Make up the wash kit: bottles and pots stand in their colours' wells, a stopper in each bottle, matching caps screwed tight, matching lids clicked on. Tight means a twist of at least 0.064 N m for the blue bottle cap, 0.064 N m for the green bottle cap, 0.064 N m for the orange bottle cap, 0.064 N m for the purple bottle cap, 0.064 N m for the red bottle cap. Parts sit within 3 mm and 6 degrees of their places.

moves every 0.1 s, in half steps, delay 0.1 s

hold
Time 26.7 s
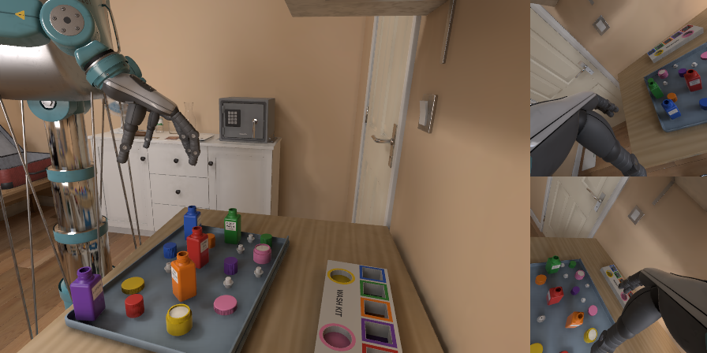C516 R450528384500600500599500512096t515488623i521606624m504606625e358470358 L426541476500600500401500488096t515512623i521394624m504394625e359497533

Le509500507
Le527498517
Le534496523
hold
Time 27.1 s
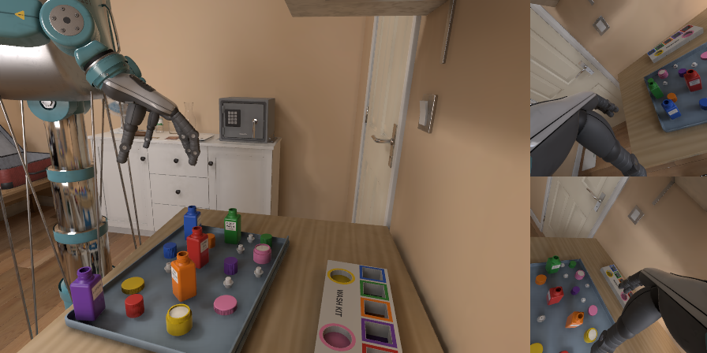C516 R450528384500600500599500512096t515488623i521606624m504606625e358470358 L426541476500600500401500489096t515512623i521394624m504394625e363497536

hold
hold
B501499502
B506492511
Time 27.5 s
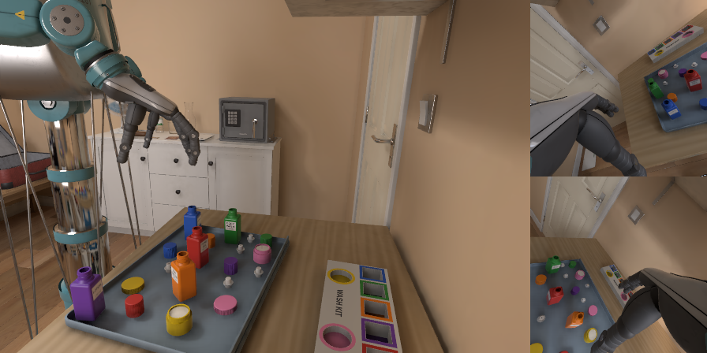C516 R450528384500600500599500512096t515488623i521606624m504606625e359470358 L426541476500600500401500488096t515512623i521394624m504394625e364497536

B516481527
B526470543
B533463554
B536460558
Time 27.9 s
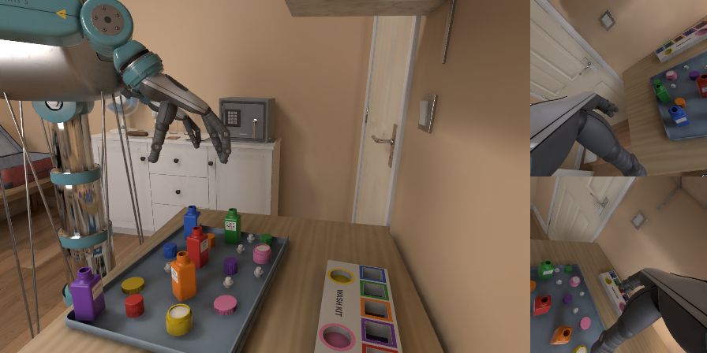C516 R472528386500600500597500523096t515488623i521606624m504606625e384470349 L437541474500600500403500477096t515512623i521394624m504394625e368497527

B535462556
B529468547
B519478533
B509490516
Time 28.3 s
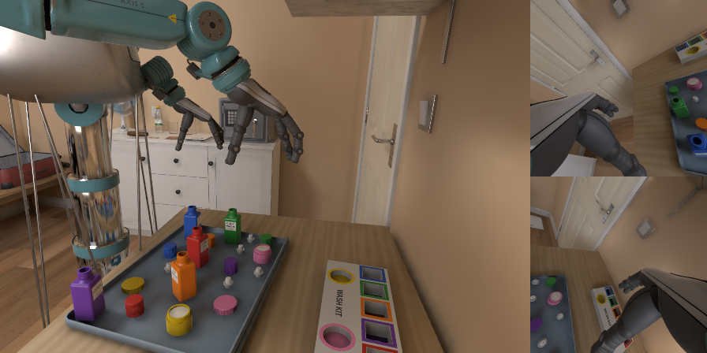C516 R499529391499600500593501537096t515488623i521606624m504606625e417470342 L452541473499600500407500463096t515512623i521394624m504394625e375497515

hold
hold
hold
hold
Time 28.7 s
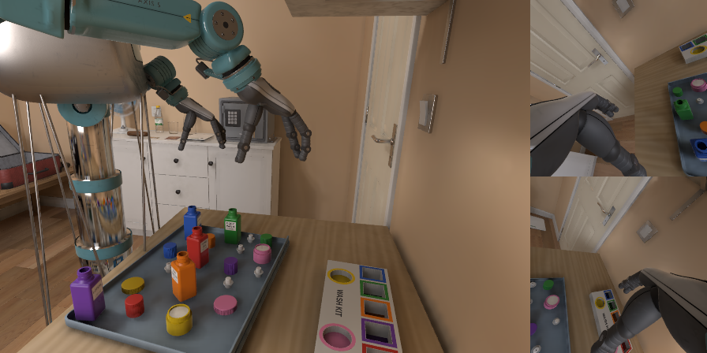C516 R499528392500600500593500538096t515488623i521606624m504606625e418470342 L451541474500600500407500462096t515512623i521394624m504394625e375497515

hold
hold
hold
hold
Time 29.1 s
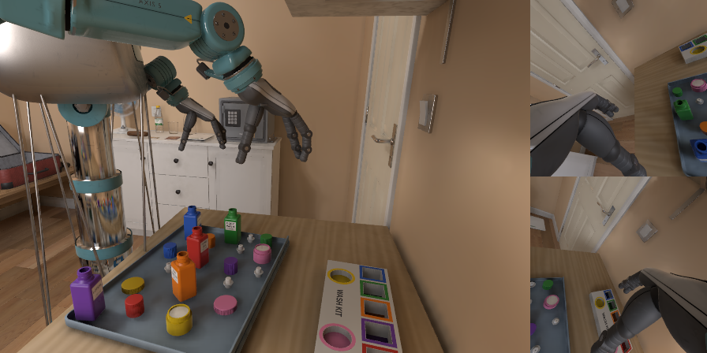C516 R499528392500600500593500538096t515488623i521606624m504606625e418470342 L451541474500600500407500462096t515512623i521394624m504394625e375497515

hold
hold
R500498500 L500498500
Re500506496 Le502512500
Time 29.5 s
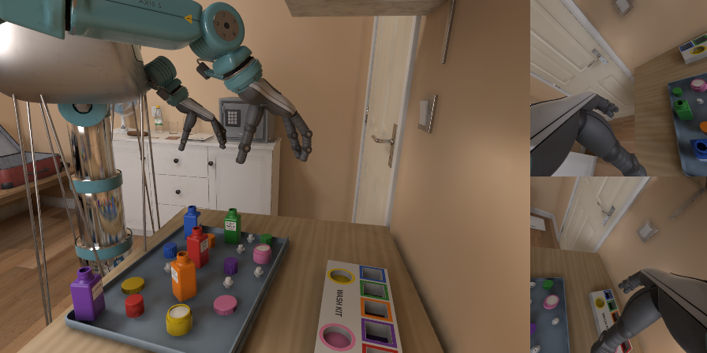C516 R499528392500600500593500538096t515488623i521606624m504606625e418470342 L452541474500600500407500462096t515512623i521394624m504394625e375497515

R500500500e503512494 L500500500e502520500
R500502500e503512494 L500502500e502520500
Re500506496 Le502510500
hold
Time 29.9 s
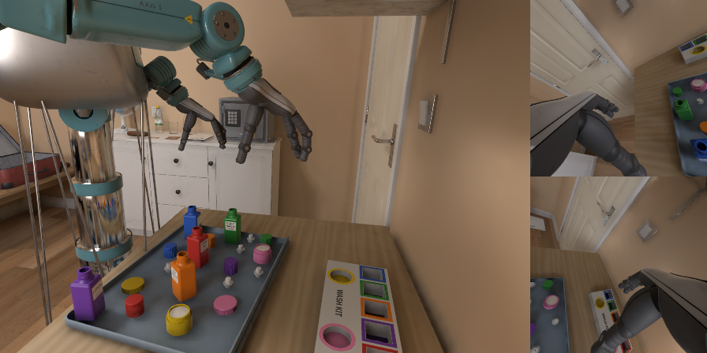C516 R499528392500600500593500538096t515488623i521606624m504606625e418472341 L452541474500600500407500462096t515512623i521394624m504394625e376500515

hold
hold
hold
L496500518
L490500539
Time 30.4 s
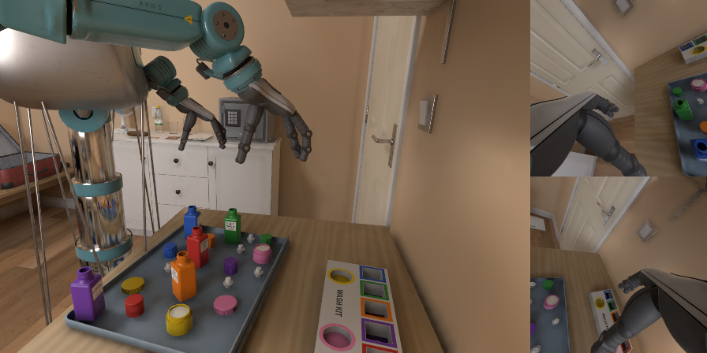C516 R499528392500600500593500538096t515488623i521606624m504606625e418472341 L451541475500600500407500462096t515512623i521394624m504394625e375500516

L484500563
L480502580
L475502594
L474500604e457480588
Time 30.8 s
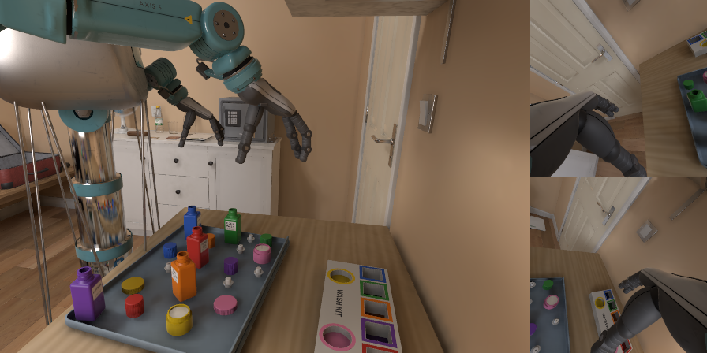C516 R499528392500600500593500538096t515488623i521606624m504606625e418472341 L447541491500600500407500462096t515512623i521394624m504394625e367499529

L471500610e457470592
L473500610e455462588
L474500608e454456582
L474500608e456450580
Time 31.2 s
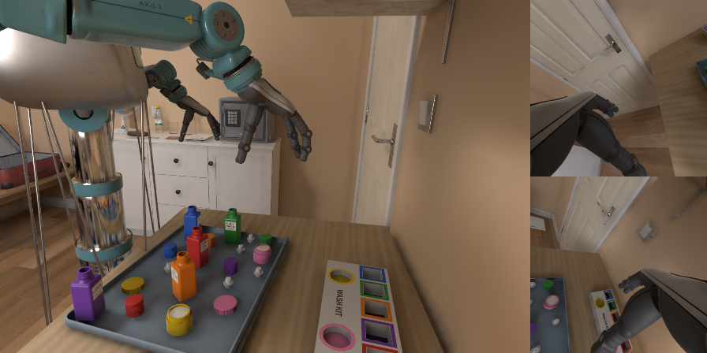C516 R499528392500600500593500538096t515488623i521606624m504606625e418472341 L441541514500600500407500462096t515512623i521394624m504394625e358491548

L472500608e456444578
L471500610e459436572
L474500608e461432567
L474502608e468428561
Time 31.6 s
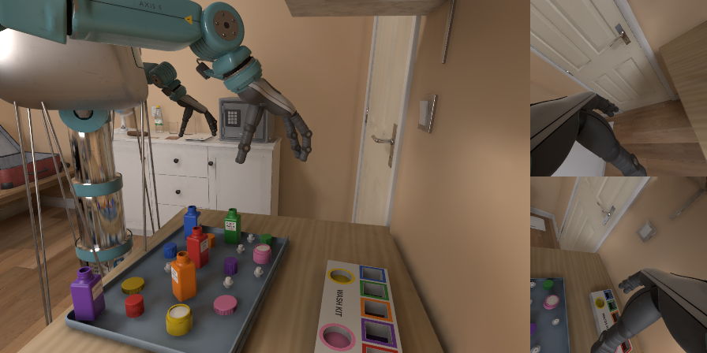C516 R499528392500600500593500538096t515488623i521606624m504606625e418472341 L435541537500600500407500462096t515512623i521394624m504394625e349478563

L472502608
L472500608
L476500600
L477500590
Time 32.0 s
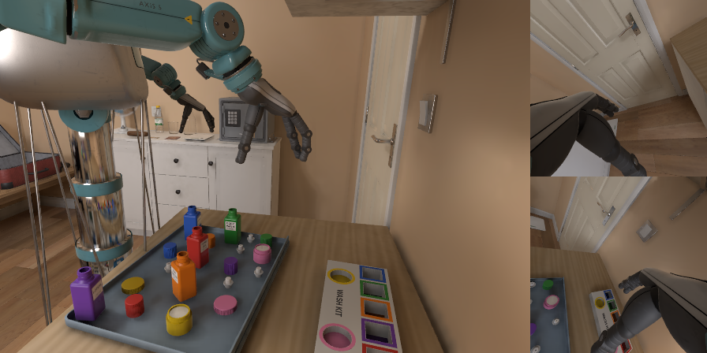C516 R499528392500600500593500538096t515488623i521606624m504606625e418472341 L429541559500600500407500462096t515512623i521394624m504394625e344462574

L483500571
L487500549
L494500526
L497500508
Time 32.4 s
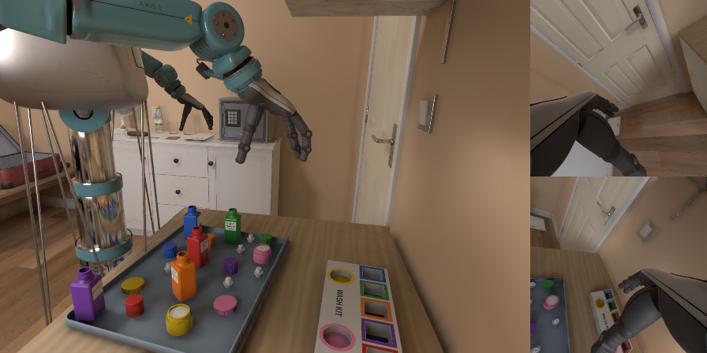C516 R499528392500600500593500538096t515488623i521606624m504606625e418472341 L426541571500600500407500462096t515512623i521394624m504394625e342456577

hold
hold
L500502500
L500504500
R500498500e500504496 L500508500e498510500
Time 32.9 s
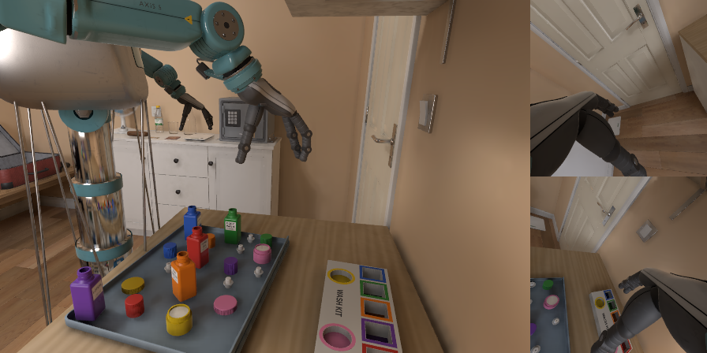C516 R499528392500600500593500538096t515488623i521606624m504606625e418472341 L426541571500600500407500462096t515512623i521394624m504394625e342456577

Re503508494 L500512500e498516498
Re503510494 L500518498e498520498
Re503512494 L500520500e498524498
Re503514492 L500524500e496528498
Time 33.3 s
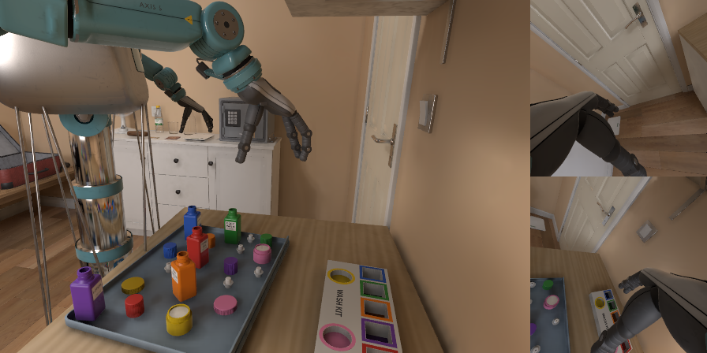C516 R499528392500600500593500538096t515488623i521606624m504606625e418474340 L426545571500600500407500462096t515512623i521394624m504394625e342460576

Re505516492 L500526500e496532498
Re505518492 L500530500e498534498
Re505520490 L500534500e498536498
Re507522491 L500536500e498540498
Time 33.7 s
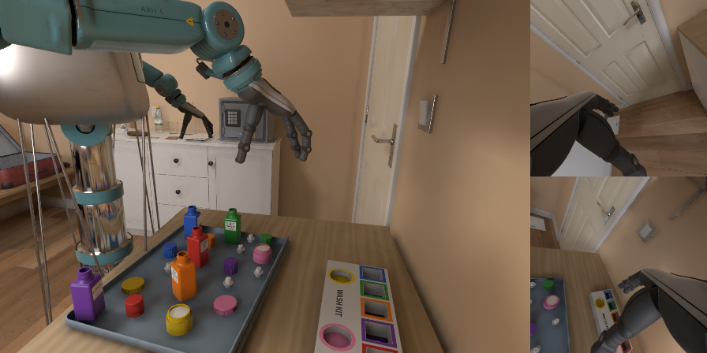C516 R499528392500600500593500538096t515488623i521606624m504606625e419478339 L426551571500600500407500462096t515512623i521394624m504394625e341467576

Re507524491 L500540500e498542498
R500498500e507526491 L500542500e498544498
Re509526491 L500542500e498546498
Re509528493 L500544500e498546498
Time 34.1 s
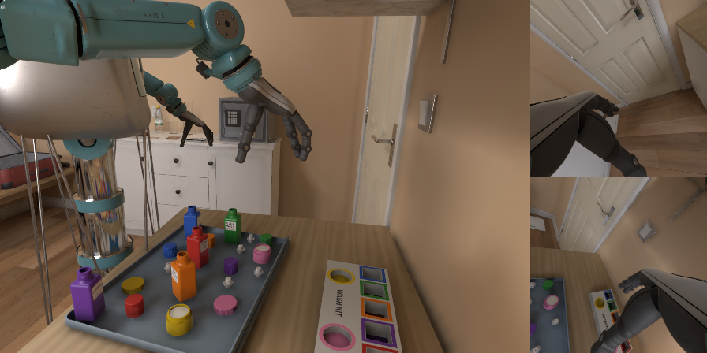C516 R499528392500600500593500538096t515488623i521606624m504606625e421483337 L426560571500600500407500462096t515512623i521394624m504394625e341477575

Re509528493 L500546500e498548496
Re509528493 L500546500e498548496
Re511528495 L500546500e498548496
Re511528495 L500546500e498548496
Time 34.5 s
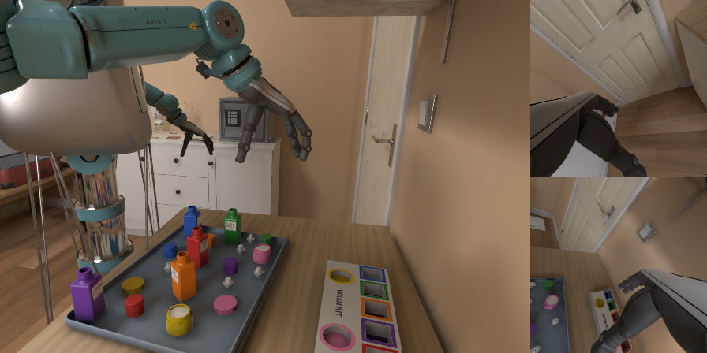C516 R499528392500600500593500538096t515488623i521606624m504606625e423489335 L426570571500600500407500462096t515512623i521394624m504394625e340487575

Re510530497 L500546500e498548496
Re510530497 L500544500e500546498
Re512530497 L500544500e500544498
Re512530497 L500542500e498544498
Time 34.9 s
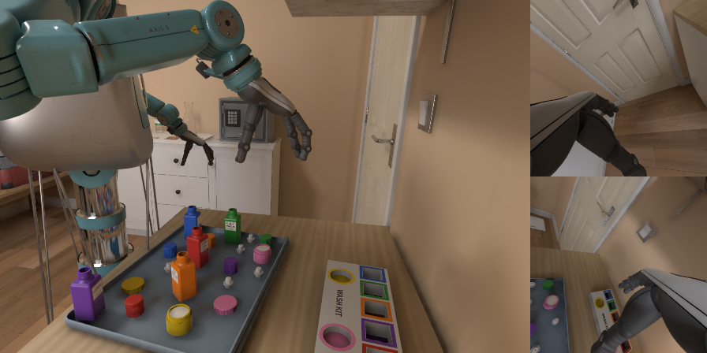C516 R499528392500600500593500538096t515488623i521606624m504606625e425496335 L426580571500600500407500462096t515512623i521394624m504394625e340497574

Re514532499 L500540500e498542498
Re514532499 L500536500e498540500
Re516530500 L500534500e498538502
R500502500e516530500 L500532500e500536502
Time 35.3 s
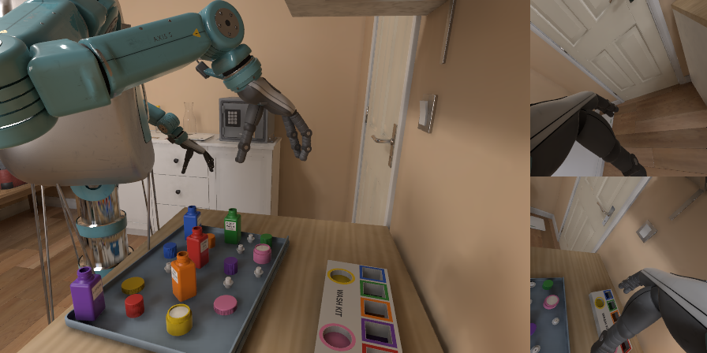C516 R499528392500600500593500538096t515488623i521606624m504606625e428502334 L426588571500600500407500462096t515512623i521394624m504394625e340505574

R500502500e514526499 L502528500e500532500
Re512518499 L500524500e498528498
Re510514499 L500520500e498524496
R500502500 L500518500e498520496
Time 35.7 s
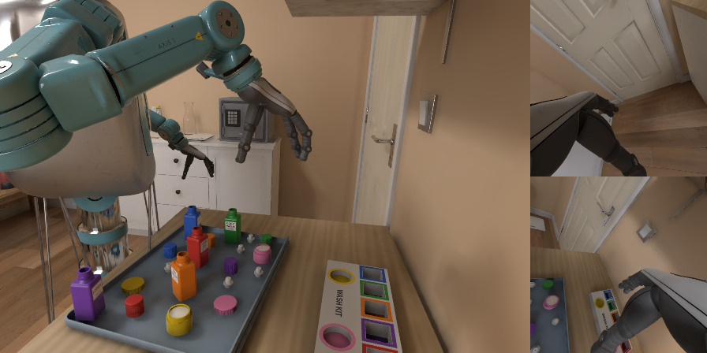C516 R499528392500600500593500538096t515488623i521606624m504606625e430507334 L426593571500600500407500462096t515512623i521394624m504394625e339511574

L500514500e496516496
L500510500e497516494
Le496510496
hold
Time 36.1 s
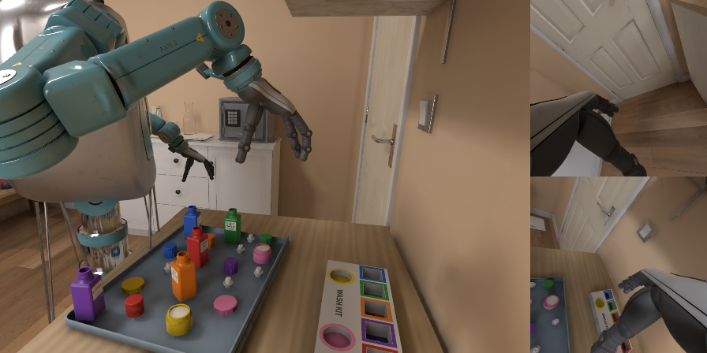C516 R499528392500600500593500538096t515488623i521606624m504606625e431508334 L426595571500600500407500462096t515512623i521394624m504394625e339514573

L500500500
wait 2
R491508505500474500500t500504501i500497501m500496500
R483516510500448500500t500509501i500491501m500491500
R481518510502436500500t500510501i500489501m500488500
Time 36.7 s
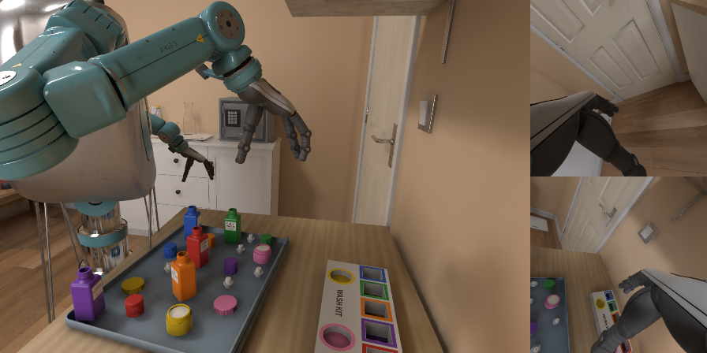C516 R498529393500600500587500549096t515490624i521604625m504604625e429510335 L426595571500600500407500462096t515512623i521394624m504394625e339514573

R483518510502436500500t500513500i500488500m500488500
R483518510500436500500t500512500i500489500m500488500
R483518510500436500500t500511500i500489500m500489500
R483518510500436500500t500515500i500490500m500494500
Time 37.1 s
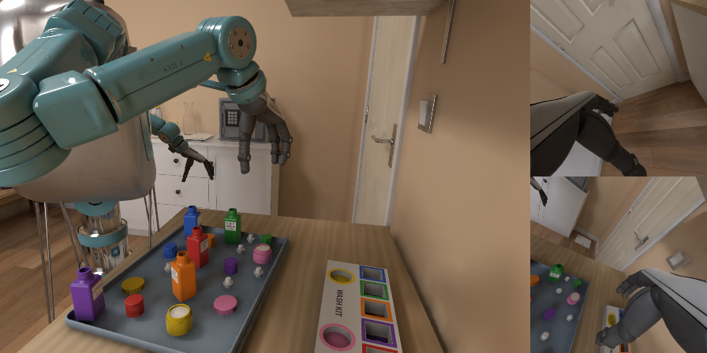C516 R494533395500600500555500583068t515506624i521588626m504589625e429510335 L426595571500600500407500462096t515512623i521394624m504394625e339514573

R483518510500436500500t500502500i500499500m500499500
R483518510500436500500t500506500i500496500m500497500
R481518510500436500500t500497500i500501500m500498500
R481518510500436498500
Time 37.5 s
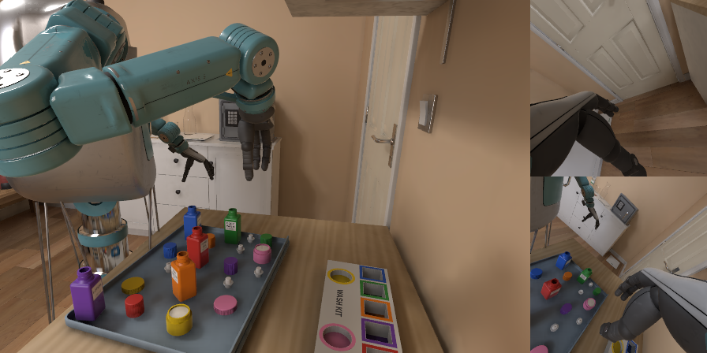C516 R490537397500600500511500599054t515514625i521582626m504584625e435506334 L426595571500600500407500462096t515512623i521394624m504394625e339514573

R481520510500436500500e544454498
R481520510500436500500
R481520512500436500500
R481520514500440500500
